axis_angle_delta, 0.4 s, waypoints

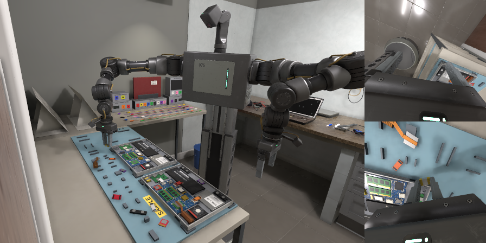R 419 -473 67, 0 0 -100, 6 -100 0, 25. L 397 338 159, 0 0 -100, 97 -26 0, 110. Base. Camera 1182 364 570, -85 -42 -32, -46 89 5

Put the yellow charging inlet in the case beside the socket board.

right position: -4.0 1.7 -0.7; rotation: 0.01 0.01 -1.00 27.4; gripper: 1.7
left position: 0.0 0.0 0.0
base: 0.0 0.0 0.0
